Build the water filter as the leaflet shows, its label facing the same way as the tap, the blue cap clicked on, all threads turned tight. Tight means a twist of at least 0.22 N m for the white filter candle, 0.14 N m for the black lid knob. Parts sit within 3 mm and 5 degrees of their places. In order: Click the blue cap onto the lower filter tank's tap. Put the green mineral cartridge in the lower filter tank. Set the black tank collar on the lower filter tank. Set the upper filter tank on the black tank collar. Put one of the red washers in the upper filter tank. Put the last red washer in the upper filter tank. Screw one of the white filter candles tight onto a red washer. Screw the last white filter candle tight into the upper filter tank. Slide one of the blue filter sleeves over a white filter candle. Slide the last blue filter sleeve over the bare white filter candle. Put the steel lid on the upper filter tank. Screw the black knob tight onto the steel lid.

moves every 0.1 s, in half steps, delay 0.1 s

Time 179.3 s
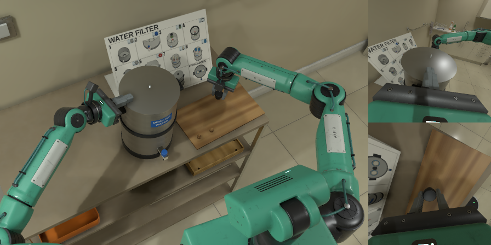C556 R565828500500600500591500459032e639755445 L483765447573529562564501423000e410766329

R453406469500470500500
R449410467498470500500
R447412466498470500500e466454502
R447412464500470500500
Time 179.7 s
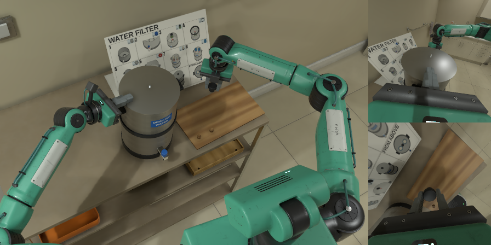C556 R554808493500600500598500480032e636746446 L483765447573529562564501423000e410766329

R445412464500472500500
R445414464500472500500
R445414464500472500500
R445412464500470500500
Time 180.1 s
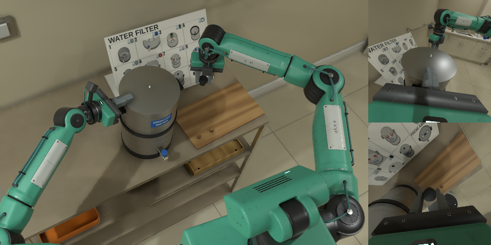C556 R543790486500600501600500502032e629736446 L483765447573529562564501423000e410767329

R447412466498470500500
R449412467498470500500
R449414467500470500500
R442422462500468500500
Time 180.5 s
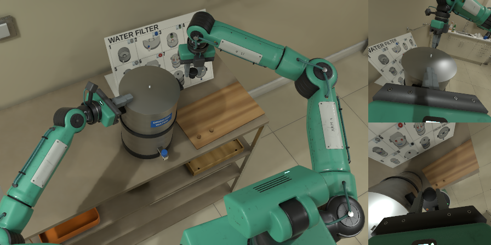C556 R533773479500600500598500521032e619728444 L483765447573529562564501423000e410767329

R432432457500466500500
R423446452500466500500
R419456449500466502500
R419466449500466502500
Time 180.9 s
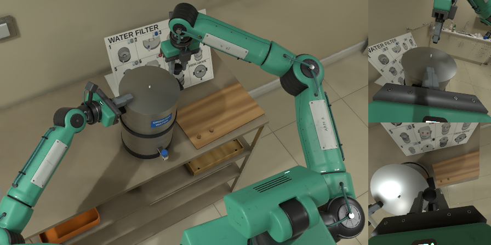C556 R516758469500600500588500547032e605721441 L483765447573529562564501423000e410767329

R423476452500466500500
R434492457500464500500
R447506466500466500500
R470516481500472502500
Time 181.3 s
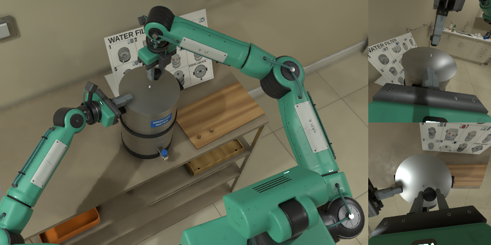C556 R501754460500600500575500566032e590718436 L483765447573529562564501423000e410767329

R487520491500480502500
R498514496500490500500
hold
hold
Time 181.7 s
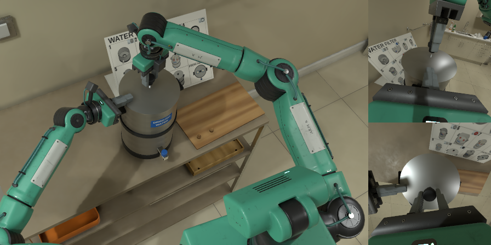C556 R497757457500600500564500577032e586720435 L483765447573529562564501423000e410767329

hold
hold
hold
R506500501
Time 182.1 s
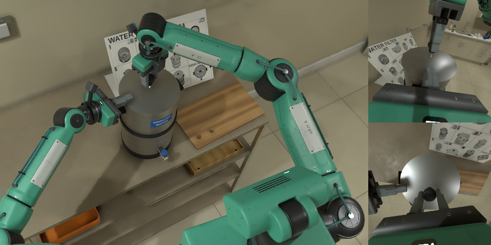C556 R497757457500600500564500577032e586720435 L483765447573529562564501423000e410767329

hold
hold
hold
R504508500
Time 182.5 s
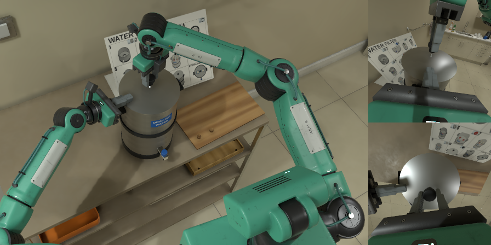C556 R497757457500600500564500577032e586720436 L483765447573529562564501423000e410767329

R504516502502500502500
R504518502e504502502
R504516500500500500500e498502500
hold
